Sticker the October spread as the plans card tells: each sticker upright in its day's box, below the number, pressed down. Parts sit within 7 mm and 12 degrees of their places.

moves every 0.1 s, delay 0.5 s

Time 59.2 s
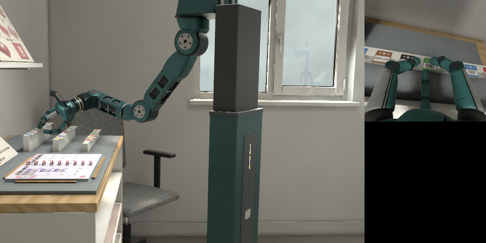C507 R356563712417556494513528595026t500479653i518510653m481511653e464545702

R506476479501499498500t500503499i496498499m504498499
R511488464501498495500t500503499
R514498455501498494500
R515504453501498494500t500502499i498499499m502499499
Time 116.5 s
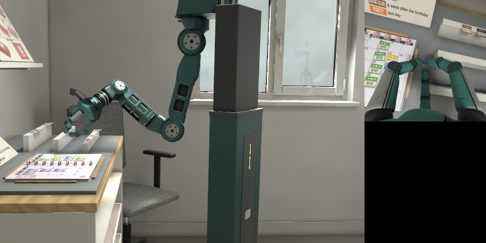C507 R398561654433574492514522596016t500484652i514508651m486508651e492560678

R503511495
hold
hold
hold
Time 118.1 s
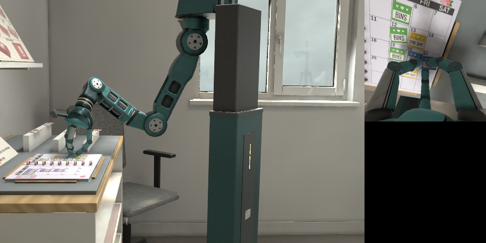C507 R405575640487599498519504598019t500482653i515509652m485509652e471552671

R491505502499504510500
R495509501
R498508501
Rm497502502
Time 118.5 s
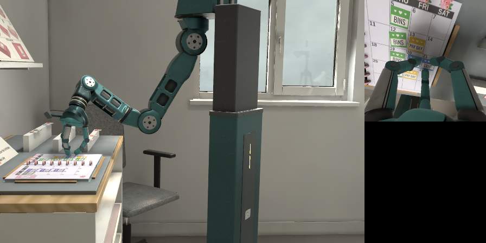C507 R401574640481598497522507597024t500480653i518510652m483510652e471552671

hold
Rm494503504
R498502501m493504504
R497489503m493504505
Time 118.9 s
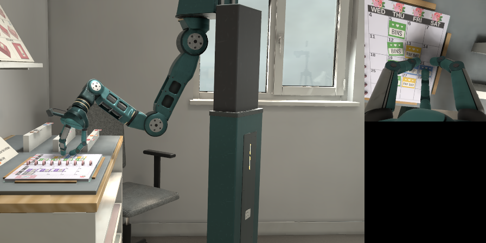C507 R399576641473596497525510596022t500480653i518510652m485508650e475554671

R496475508501500501500m492504504
R491469519500500504500m498501501
R488473531499500506500m502499499
R484482541499500507500m503498498
R481490546499500508500
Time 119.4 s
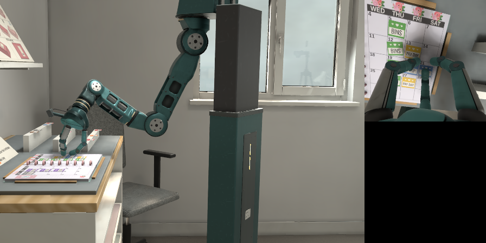C507 R399575641473596497525510596023t500479653i518510652m484509651e474553671

R479494547499500509500
R480495547500501509500
R480496546500501508500
R480495547500500508500
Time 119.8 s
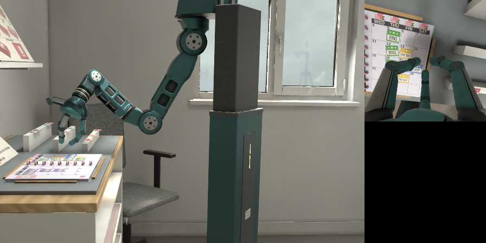C507 R394563651467594497524512596026t500479653i518510652m480511654e469551676

R480495547499500508500
R480495547499500509500
R480495547500501509500
R481495546500501508500
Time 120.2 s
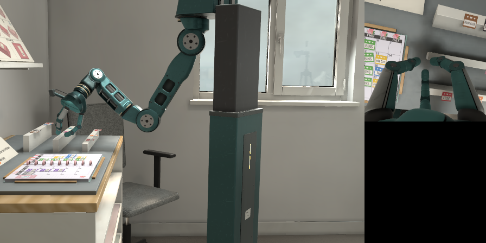C507 R385561671455589496523516596025t500479653i518510652m482510652e468551685

R481495546499500508500
R480495546499500508500
R480495547500501509500
R480495547500501509500
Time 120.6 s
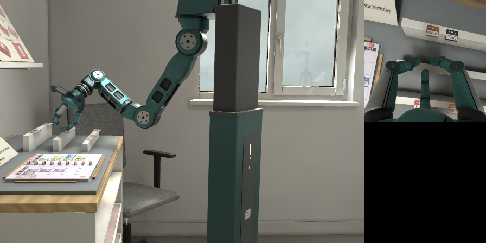C507 R377558692444583495521519596025t500479653i518510652m482510652e466548694

R481495546499500509500
R481496545499500508500
R484501538500501507500
R487506529500501506500
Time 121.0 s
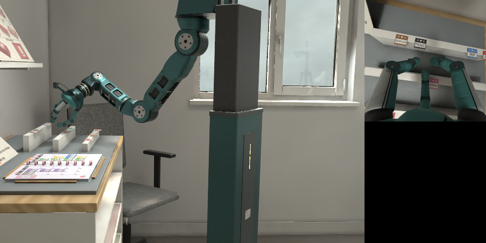C507 R368556712434575495519523596025t500479653i518510652m482510652e462542705

R492513519500500504500
R496516510
R499512504
hold
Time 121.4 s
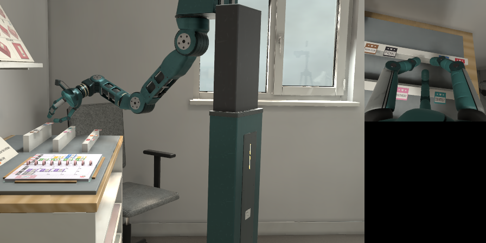C507 R360554732425566494516526595025t500479653i518510652m482510652e458533716

hold
hold
R498505499
R497509499
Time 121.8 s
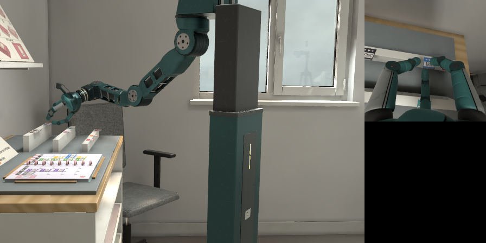C507 R357559739422563494515527595025t500479653i518510652m482510652e456530719

R496509499
R496507500500501502500
R496505500500501505500
R497503500500500507500
